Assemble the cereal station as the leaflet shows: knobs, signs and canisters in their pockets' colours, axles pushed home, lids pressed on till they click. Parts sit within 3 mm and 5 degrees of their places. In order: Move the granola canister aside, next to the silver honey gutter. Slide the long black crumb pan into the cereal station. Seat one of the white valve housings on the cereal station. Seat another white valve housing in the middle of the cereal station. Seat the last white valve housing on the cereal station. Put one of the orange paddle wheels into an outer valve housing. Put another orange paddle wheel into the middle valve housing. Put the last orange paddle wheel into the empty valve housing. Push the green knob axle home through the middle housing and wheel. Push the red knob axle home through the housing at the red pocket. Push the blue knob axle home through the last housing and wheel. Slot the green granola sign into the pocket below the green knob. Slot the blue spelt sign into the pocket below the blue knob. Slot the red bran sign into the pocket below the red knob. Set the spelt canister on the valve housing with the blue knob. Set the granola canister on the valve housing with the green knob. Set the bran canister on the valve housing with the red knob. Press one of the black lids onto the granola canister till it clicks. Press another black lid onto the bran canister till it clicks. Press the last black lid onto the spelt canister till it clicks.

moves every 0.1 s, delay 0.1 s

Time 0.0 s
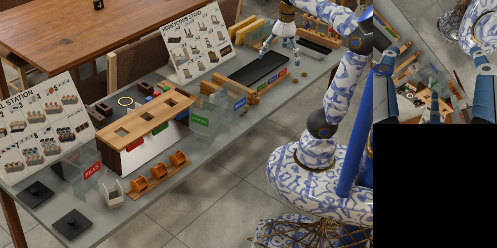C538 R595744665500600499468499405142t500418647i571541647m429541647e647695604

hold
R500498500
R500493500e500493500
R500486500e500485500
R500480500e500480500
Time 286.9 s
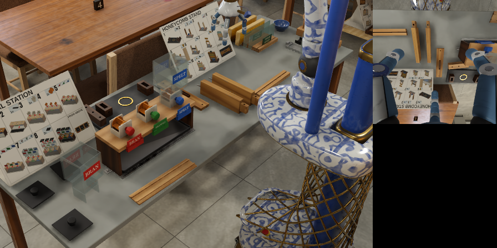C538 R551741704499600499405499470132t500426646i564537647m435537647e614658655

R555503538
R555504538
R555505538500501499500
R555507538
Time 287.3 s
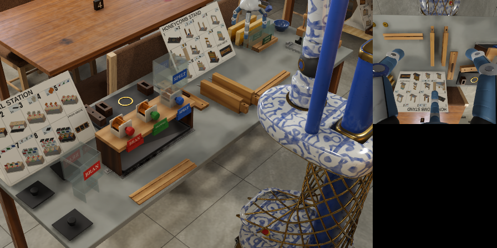C538 R573743720499600499405499470132t500426646i564537647m435537647e617657655

R554508538
R554509538501501499500
R554510538
R554511538501501499500
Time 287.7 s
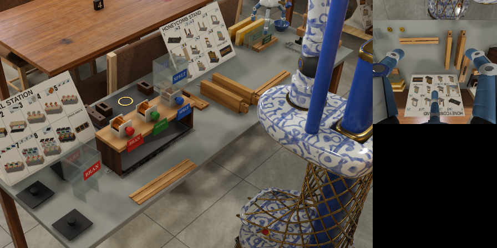C538 R596747736499600499404499471132t500426646i564537647m435537647e619659662

R554512538e512507529
R554513538501501499500
R554514538
R552516537501501499500
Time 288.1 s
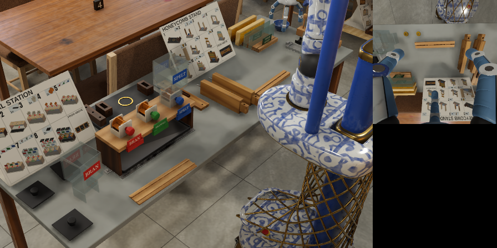C538 R618752752499600499404499472132t500426646i564537647m435537647e625662676

R551517537
R552518538
R552519538
R552520537
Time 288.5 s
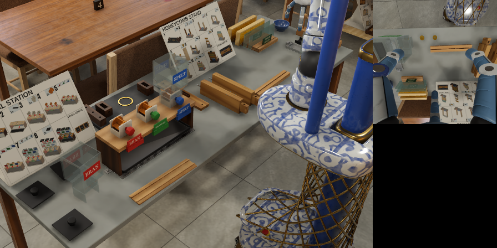C538 R640760768499600499404499473132t500426646i564537647m435537647e632671692

R551521536501500499500
R549521536
R545520533
R538518528
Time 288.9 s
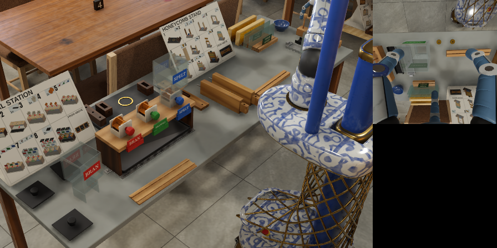C538 R660768783499600499404499473132t500426646i564537647m435537647e642686707

R530516522
R518516514
R508517507
R502511503
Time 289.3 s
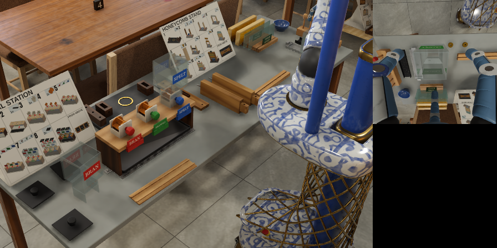C538 R669775790499600500404499473132t500426646i564537647m435537647e647697713

hold
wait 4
R499500500
hold
hold
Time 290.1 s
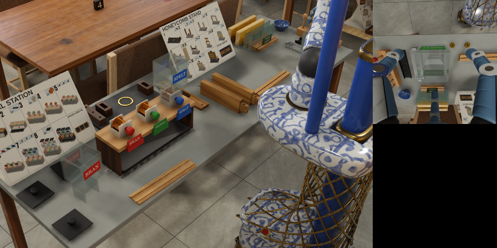C538 R669776790500600500404500473132t500426646i564537647m435537647e646697713

hold
R498507505
R495515510500499500500
R494522513
R495523511500499500500
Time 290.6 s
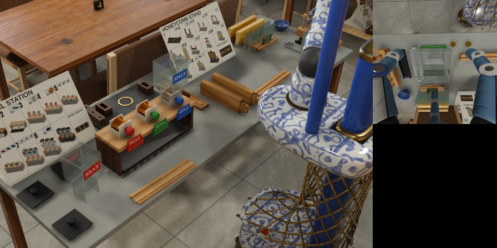C538 R667780793500600500404500472132t500426646i564537647m435537647e646702716

R497525507
R499526503
R500523501
R500516500
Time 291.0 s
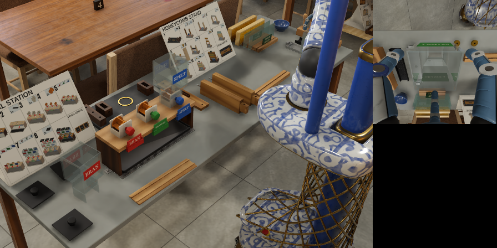C538 R666791795500600500404500471132t500426646i564537647m435537647e646708719

R500510499
hold
hold
hold
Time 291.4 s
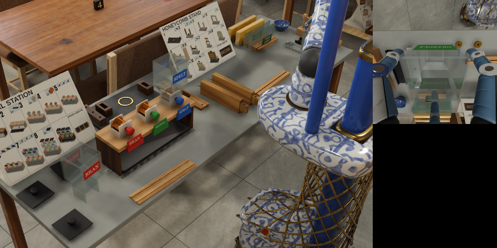C538 R666795795500600500404500471132t500426646i564537647m435537647e646708719

Rt500504500i498499500m503499500
Rt500507500i496498500m505498500
Rt500506500m504497500
Rt500503500i496498500m504497500
Ri496498500m504497500
Rt500501500i496498500m504498500
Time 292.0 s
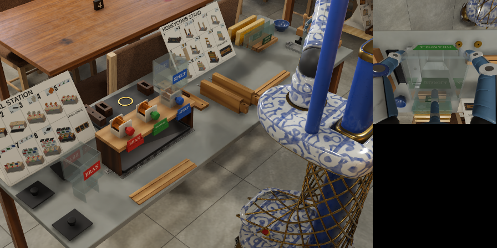C538 R666795795500600500404500471118t500433647i558534647m442533647e646708719

Rt500502500i496498500m505498500
Rt500503500i501500500m505498500
Rt500503500i501500500m505497500
Rt500499500i499499500m501499500
Rt500508501i484491501m512492501
Rt500519501i471484499m525485499
Rt500528499i464479496m535480495
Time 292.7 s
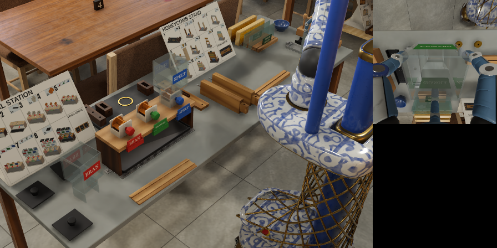C538 R666795795500600500404500471111t500435647i556532647m447530647e646708719

Ri467479496
hold
Ri468478496m531483495
hold
R500498500i468477496
R500489500
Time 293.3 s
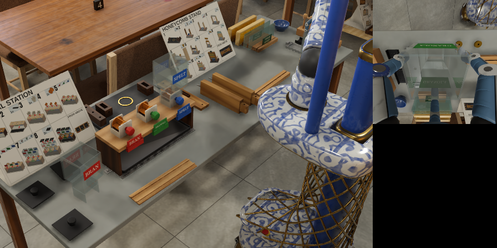C538 R666795795500600500404500471107t500437647i554533647m450529647e647708719

R499477498
R495464492
R490456485500500499500
R484451475i469476496
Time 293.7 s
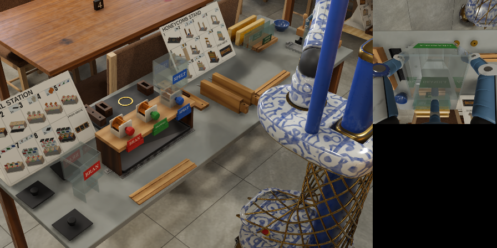C538 R665784793500600500404500472107t500437647i554533647m450529647e645699715

R479450468
R475452462499499500500
R472457459
R468461456
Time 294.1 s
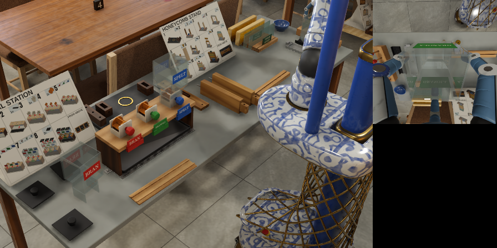C538 R656764779501600501404501471107t500437647i554532647m450529647e638678699

R467465454i469475496
R467470453
R468475456
R471481461
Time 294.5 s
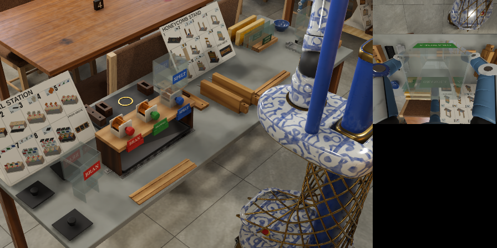C538 R643750760501600501404502471107t500437647i555532647m451529647e630664679

R476485467
R481490475
R487494483
R493497491
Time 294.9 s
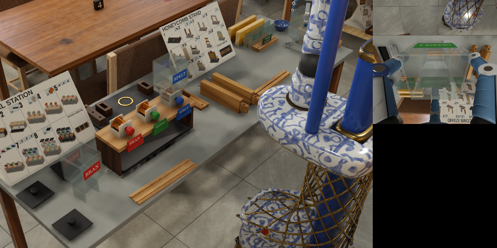C538 R634745747501600500404501471107t500437647i555532647m451529647e627660668

hold
hold
hold
Ri468474496m529482495 B500501500
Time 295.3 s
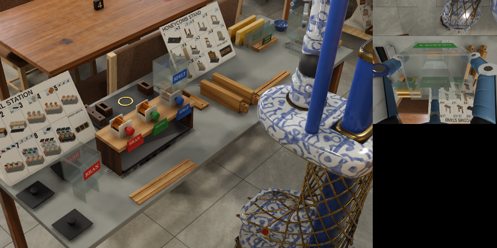C538 R633744746501600500404501471107t500437647i555532647m451529647e626660667

B501504500
B501509500
B501515500
B501520500
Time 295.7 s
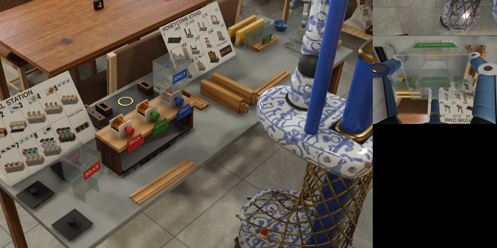C538 R631745744501600499404501471107t500437647i556531647m451529647e624660665

B501524500
B501529500
Rm528481495 B501533500
B502538500
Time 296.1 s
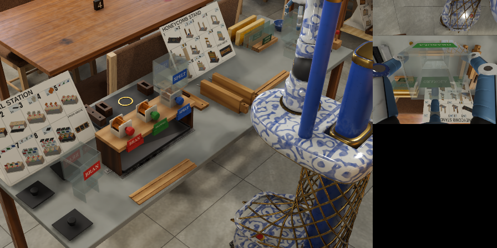C538 R623745736501600499404501471107t500437647i556531647m451529647e615660657

B502541500
B502546500
B502548500
B503552500
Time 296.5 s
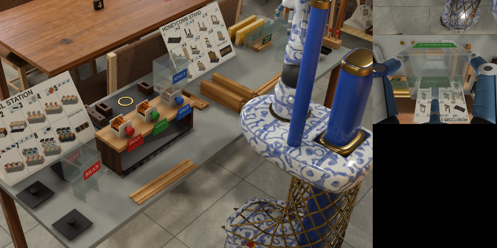C538 R610745724501600499404501471107t500437647i555531647m451529647e601660643

B503554500
B503557500
B503559500
B503560501
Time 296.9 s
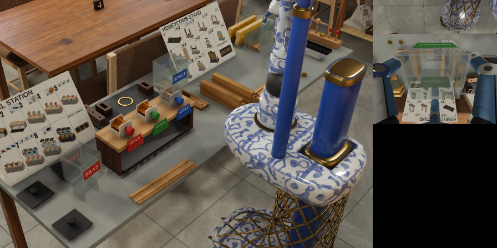C538 R593744708501600499404501471107t500437647i555531647m451529647e584660627

B502561501
Ri468474496m527481495 B503562500
B503561500
B503562500
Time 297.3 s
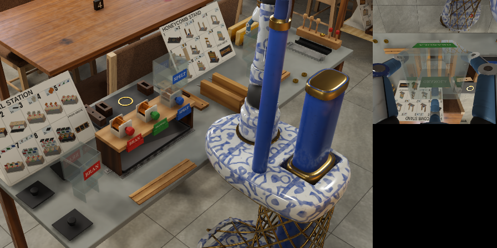C538 R574744690501600500404501471107t500436647i555531647m451529647e565660609

B503560500
B503560500
B503557500
B503556500
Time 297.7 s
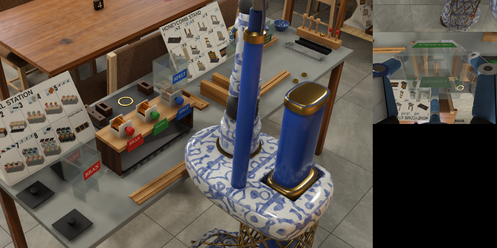C538 R555744672501600499404501471107t500436647i556531647m451529647e547660591

B502554500
Rm526482495 B502550500
B502547500
B502544500
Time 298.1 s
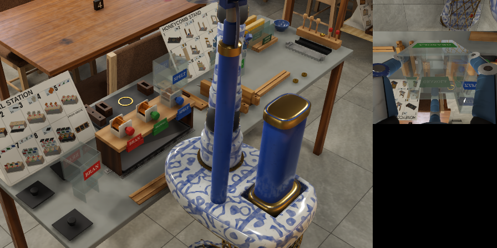C538 R539744656501600500404501471107t500436647i556531647m451529647e531660576

B502541500
B502538500
B501532501
B501527500
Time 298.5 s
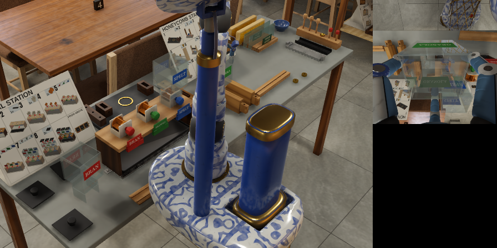C538 R527744644501600500404501471107t500436647i556531647m451529647e520660565

Rm525482496 B501523500
B501518500
B501513500
B501508500
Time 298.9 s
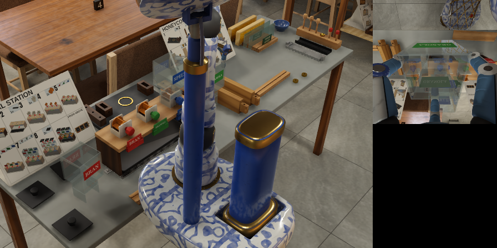C538 R520744638501600500404501471107t500436647i556531647m451528647e514660560

hold
hold
hold
hold
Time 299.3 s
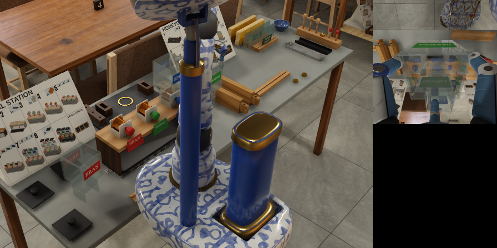C538 R520744637501600499404501471107t500436647i556531647m451528647e513660559

hold
R494497492t501527499i468474495m524482496
R488495484
R478492475
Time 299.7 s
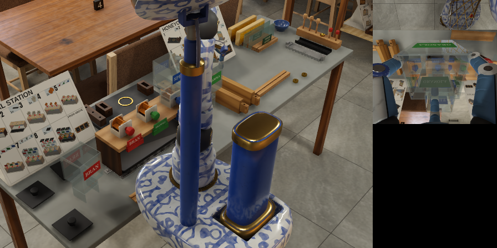C538 R518744635501600499404501470107t500436647i556531647m451528647e512659556

R471490470
R465489468
R460489469
R458490477
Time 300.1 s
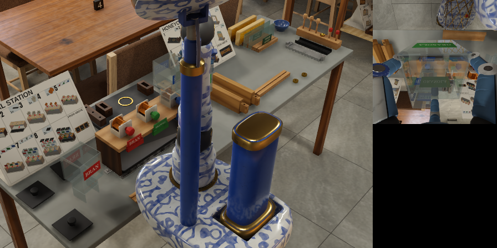C538 R506740623501600500404501471107t500436647i556531647m451528647e509657542

R456491485
R457492495
R457493505t501527499i468473495m523482496
R457495515
